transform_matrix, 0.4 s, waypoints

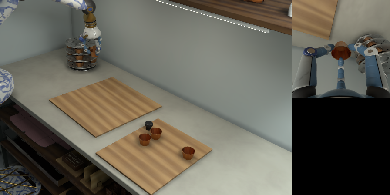R 629 -151 170, 15 5 -99, 22 97 8, 42, tips 0 -28 146, 25 15 146, -26 14 146. Base. Camera -454 -1560 917, 63 59 -50, 70 -71 4
matrix: -0.963 0.221 0.151 0.629 0.230 0.972 0.045 -0.151 -0.136 0.079 -0.988 0.170; gripper: 0.042; thumb: 0.000 -0.028 0.146; index: 0.025 0.015 0.146; middle: -0.026 0.014 0.146
base: 0.000 0.000 0.000

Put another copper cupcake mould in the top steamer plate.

matrix: -0.965 0.217 0.150 0.635 0.226 0.973 0.046 -0.143 -0.136 0.079 -0.988 0.198; gripper: 0.028; thumb: 0.000 -0.019 0.143; index: 0.012 0.007 0.140; middle: -0.014 0.007 0.141
